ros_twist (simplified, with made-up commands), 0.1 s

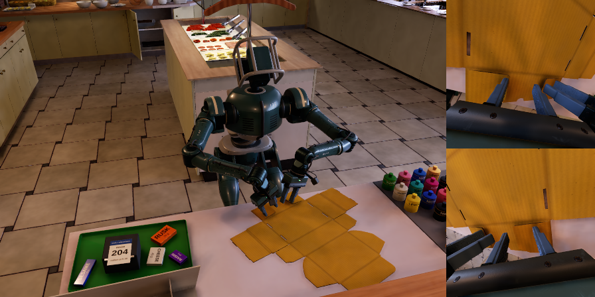R 507 -81 791, -13 34 -93, 32 -88 -36, 50. L 474 10 795, 13 -35 -93, 34 -86 37, 50. Base. Camera 1646 -544 1790, -84 20 -50, 24 97 -2

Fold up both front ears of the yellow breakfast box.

right_twist: {linear: {x: 0.026, y: -0.071, z: 0.141}, angular: {x: -0.11, y: -0.11, z: 0.00}}
right_gripper: {position: 0.050}
left_twist: {linear: {x: -0.029, y: 0.068, z: 0.146}, angular: {x: 0.13, y: 0.00, z: -0.08}}
left_gripper: {position: 0.050}
cmd_vel: {linear: {x: 0.000, y: 0.000}, angular: {z: 0.00}}
